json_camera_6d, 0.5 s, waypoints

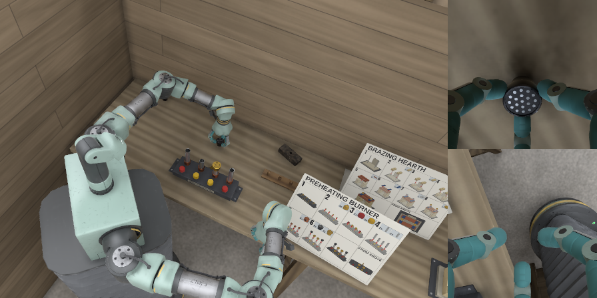R 144 348 1303, -11 58 81, -93 22 -28, 36, tips 0 -26 146, 23 13 146, -23 13 147. L -17 -40 1693, -10 58 81, 43 -71 56, 33, tips 0 25 146, 21 -13 146, -20 -12 146. Base. Camera 2232, 10 -58 -81
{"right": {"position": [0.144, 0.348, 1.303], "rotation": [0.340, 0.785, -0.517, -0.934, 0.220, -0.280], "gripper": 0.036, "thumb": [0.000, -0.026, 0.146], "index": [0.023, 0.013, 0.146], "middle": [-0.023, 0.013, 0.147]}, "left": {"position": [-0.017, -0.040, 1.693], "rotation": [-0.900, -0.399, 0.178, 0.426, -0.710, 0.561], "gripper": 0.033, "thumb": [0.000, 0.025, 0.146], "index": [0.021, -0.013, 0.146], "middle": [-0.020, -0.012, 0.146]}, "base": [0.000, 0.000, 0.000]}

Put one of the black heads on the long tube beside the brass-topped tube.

{"right": {"position": [0.144, 0.348, 1.303], "rotation": [0.340, 0.786, -0.516, -0.934, 0.220, -0.280], "gripper": 0.036, "thumb": [0.000, -0.026, 0.146], "index": [0.022, 0.013, 0.146], "middle": [-0.022, 0.013, 0.147]}, "left": {"position": [0.001, -0.050, 1.591], "rotation": [-0.900, -0.398, 0.179, 0.426, -0.711, 0.560], "gripper": 0.018, "thumb": [0.000, 0.015, 0.142], "index": [0.008, -0.005, 0.140], "middle": [-0.009, -0.006, 0.141]}, "base": [0.000, 0.000, -0.001]}
